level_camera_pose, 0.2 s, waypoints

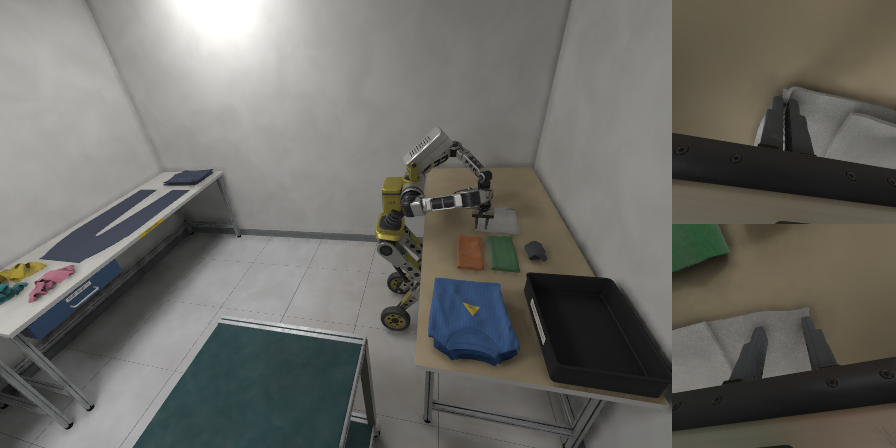R 701 1091 1514, 0 100 0, -94 0 33, 39. L 782 1087 1722, 0 100 0, 94 0 -35, 4. Base. Camera 1913, -7 54 84, 99 13 0
R675773628500600500406500533039 L695772681500600500594500465004 B500500500

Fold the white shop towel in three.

R675774628 L695772681500600500594500465006
